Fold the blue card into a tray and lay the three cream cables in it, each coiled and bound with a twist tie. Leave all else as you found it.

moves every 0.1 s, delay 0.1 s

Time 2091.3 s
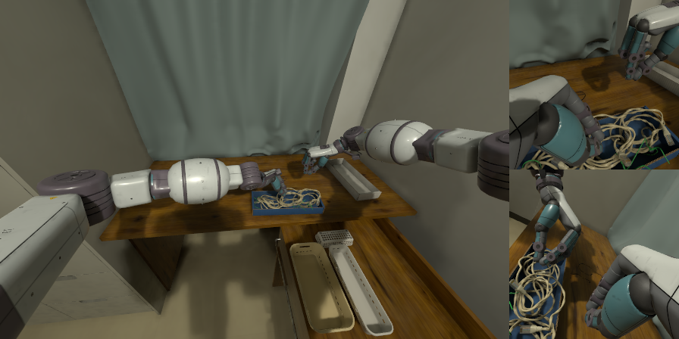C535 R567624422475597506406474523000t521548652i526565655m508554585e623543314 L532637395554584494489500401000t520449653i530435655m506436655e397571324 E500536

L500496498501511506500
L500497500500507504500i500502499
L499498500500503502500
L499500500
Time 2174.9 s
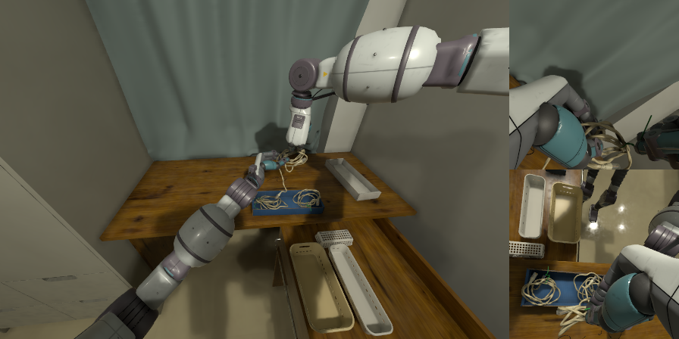C535 R542576397518579559468561428000t521551654i525564655m509556579e616503310 L531595401594502533533506406000t523449651i529431653m506431652e417642282 E500536

R503499498501470488500 L500498503502505500500
R503500498500470488500e495493500 L501500503501506500500
R502501498500470487500 L500500503501505500500
R502500499500469487500 L500498503502505500500
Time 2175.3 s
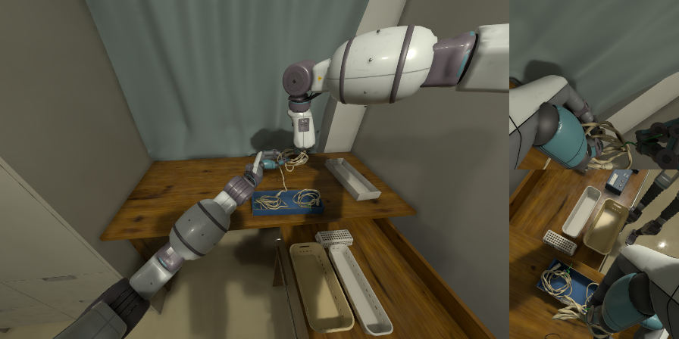C535 R542577397503576564512564424000t521551654i525564655m509556579e614502311 L531595402597501526525508404000t523449651i529431653m506431652e411637286 E500536

R502501499500469487500 L500502503502505500500
R503500500499470487500 L500500504502505500500
R502499501499470487500e498491497 L501498504502505500500
R502500501499470487500 L500500503502505500500
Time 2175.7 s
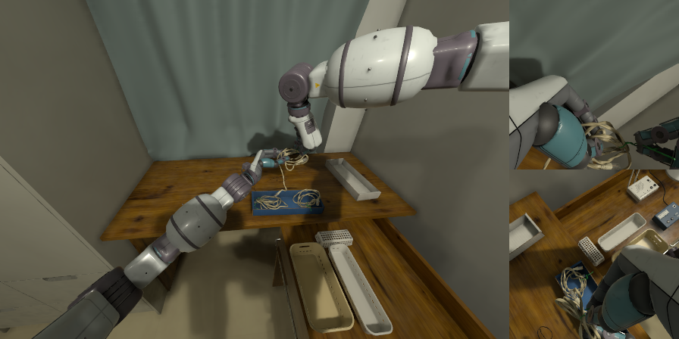C535 R543577396489578562555557439000t521551654i525564655m509556579e614500310 L532595403598501519519511402000t523449651i529431653m506431652e406631291 E500536

R501499500499470486500 L500499502502506500500
R501498500499471486500 L500499503502505500500
R501499501499471486500 L501499504502505500500
R501500502498470486500e502493495 L501501503501505500500i500514495
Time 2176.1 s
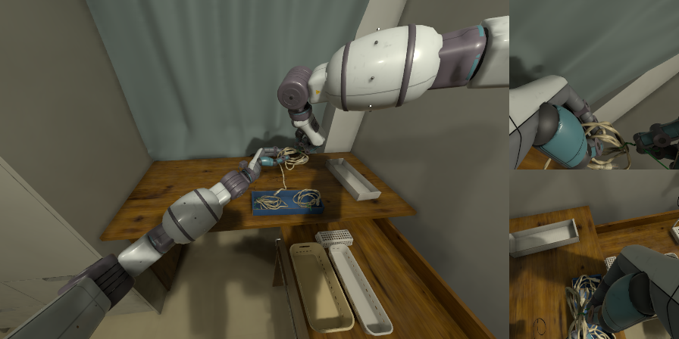C535 R543576396479582554586542469000t521551654i525564655m509556579e614497308 L532594404599500512512514402000t523449651i529432653m506431652e401624296 E500536

R501499502498470486500 L500498504501505500500
R500498502498473487500 L500499503502505500500
R500501500498483492500
Lt502478491
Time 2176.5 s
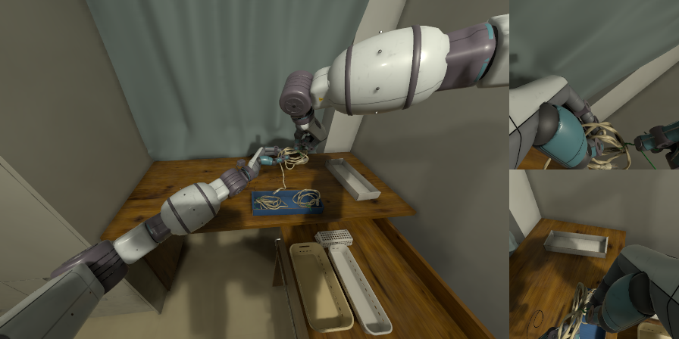C535 R543577397477588541597523506000t521551654i525564655m509556579e615495307 L532595406600499505505516401000t523450651i530432653m506431652e397616301 E500536

R500499500501499500500
R500499500 Li499514494
Lm500506498
hold
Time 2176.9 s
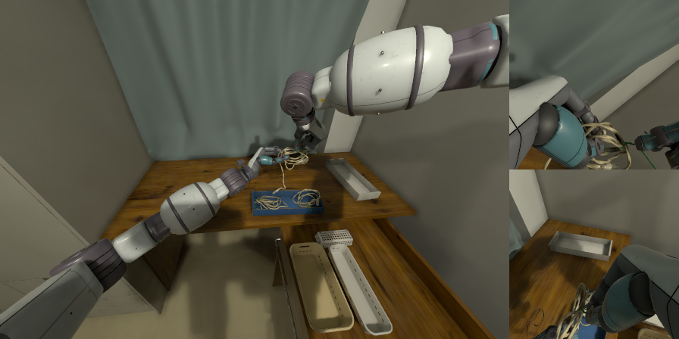C535 R543577397476588541597522508000t521551654i525564655m509556579e616495306 L532594405600499505505516401000t523450651i530432653m506431652e396615302 E500536

hold
hold
R500500499497489495500 L502499500500507502500
R499500497495479489500e500493496 L502499501500513503500
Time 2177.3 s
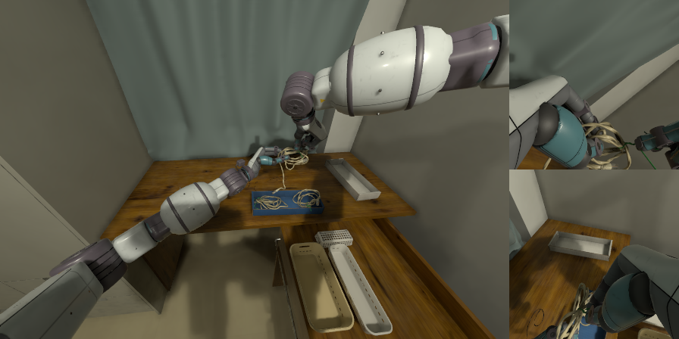C535 R543577397476588540597522509000t521551654i525564655m509556579e616495306 L533595405600499504504516401000t523450651i530432653m506432652e396615302 E500536

R498499497494473487500 L499497503501515504500e482430535
R496502496493472487500 L499502501500516504500
R497501497493471487500e501494495 L500501501500516505500
R496498497493471487500 L500497502500516505500
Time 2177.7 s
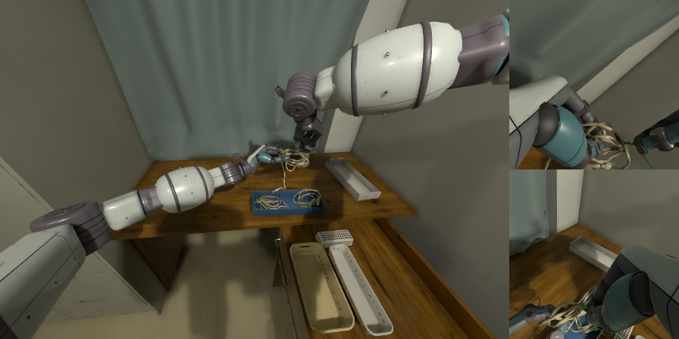C535 R542577394482596523589506545000t520551654i525564655m509556579e616492304 L533594404598504482482516403000t523450651i530432653m506432652e391590314 E500536

R496500497492470487500 L501500501500517505500
R495500497492470488500 L501498501501517504500
R495500498491471489500 L502499501501517505500
R494501498491471489500e502497497 L503500501500517505500
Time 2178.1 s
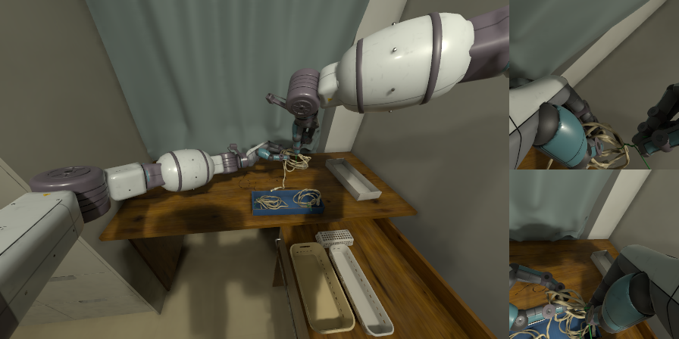C535 R541576392494600506562499578000t520551654i525564655m509556579e616490302 L533594403591509460459516410000t523450651i530433653m506433652e395569323 E500536

R493501498491470490500e500496498 L503499501500516505500
R493501498490470490500 L502500501501516504500
R493501498490470491500 L502500500501516504500
R493503498490470492500 L503502500500517504500
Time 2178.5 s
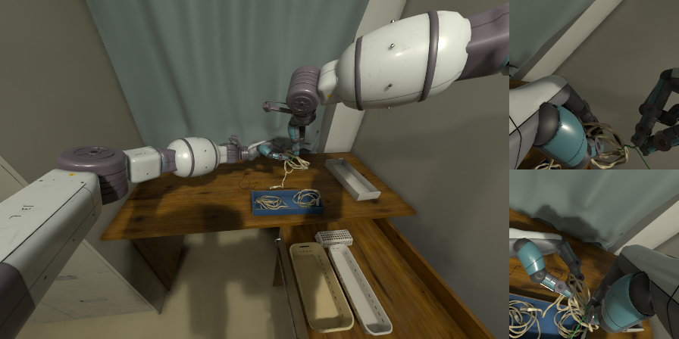C535 R539578391511599493524505597000t520551654i525564655m509556579e616489303 L533595404579515440438513422000t523449651i530433653m506433651e407560331 E500536

R494502498490470492500 L504499501500517504500
R493501498490470492500 L504499501501516504500
R492501498490469493500e498506505 L504500500501516504500
R492501498490469494500e498506505 L503500499500516504500
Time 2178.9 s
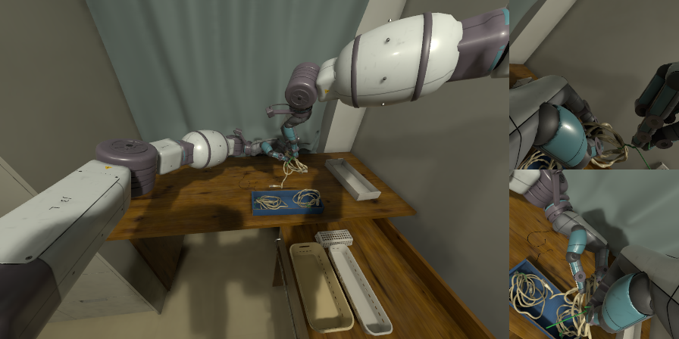C535 R536578390527595487483519597000t520551654i525564655m509556579e615492304 L533595403562519424421509439000t523449651i530433653m506433651e424558335 E500536

R494501498491473495500e497508507 L504500499500515503500
R495500498492477496500e497506506 L504498500501513502500
R496501498493479497500 L504500499501512502500
R497502498495486498500 L503502497500508502500
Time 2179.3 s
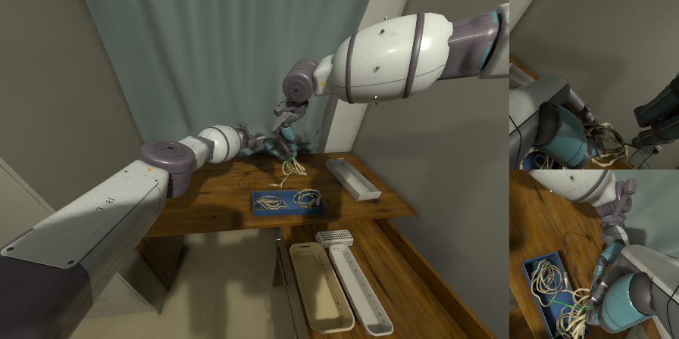C535 R534578389540591488450532581000t520551654i525564655m509556579e614494306 L533594402544523413411506456000t523449651i530433653m506433651e446561337 E500536

hold
L498499499
hold
R499500500
